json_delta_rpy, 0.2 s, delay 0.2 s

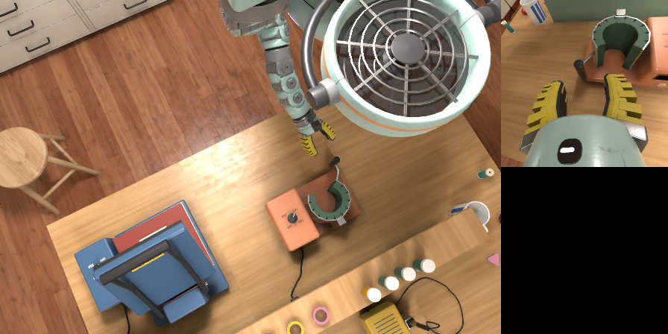R 118 233 171, -22 79 -57, 96 26 -1, 54. Camera 464 416 1337, -10 -18 -98, -89 45 0

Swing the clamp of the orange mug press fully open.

{"arm": {"position": {"x": -6.5, "y": 14.7, "z": -8.3}, "rotation": {"roll": -0.3, "pitch": -0.4, "yaw": -0.5}, "grip": 0.60}}
